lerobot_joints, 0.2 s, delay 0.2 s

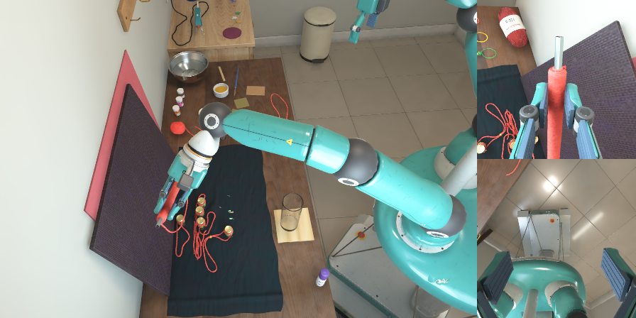R joints -24 32 49 -19 106 20, 505 -131 441, 0 0 -100, 0 -100 0, 96. L joints 22 34 44 -60 72 -77, 531 655 390, 6 72 -69, 83 35 44, 19. Torso joints 516. Camera 156 790 1038, 43 -42 -80, -74 -67 -4
{"right_j1.pos": -23.8, "right_j2.pos": 32.3, "right_j3.pos": 48.9, "right_j4.pos": -19.1, "right_j5.pos": 106.3, "right_j6.pos": 19.5, "right_grip.pos": 100, "left_j1.pos": 21.7, "left_j2.pos": 34.3, "left_j3.pos": 43.7, "left_j4.pos": -59.9, "left_j5.pos": 72.2, "left_j6.pos": -76.6, "left_grip.pos": 19, "t1.pos": 516.2}

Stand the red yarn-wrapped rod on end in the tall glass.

{"right_j1.pos": -23.8, "right_j2.pos": 32.3, "right_j3.pos": 48.9, "right_j4.pos": -19.1, "right_j5.pos": 106.3, "right_j6.pos": 19.5, "right_grip.pos": 100, "left_j1.pos": 12.9, "left_j2.pos": 21.8, "left_j3.pos": 63.7, "left_j4.pos": -77.7, "left_j5.pos": 73.2, "left_j6.pos": -71.0, "left_grip.pos": 10, "t1.pos": 516.2}
